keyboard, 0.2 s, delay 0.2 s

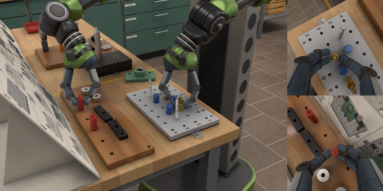R -188 419 750, -2 88 -47, -100 0 4, 10, tips 0 -15 146, 12 13 147, -12 11 147. L 85 429 738, -2 91 -40, -99 3 12, 22, tips 0 20 146, 12 -19 147, -12 -19 147. Base. Camera 468, -2 48 88, 100 3 0

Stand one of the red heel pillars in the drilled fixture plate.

R> r8 x10 L> r10
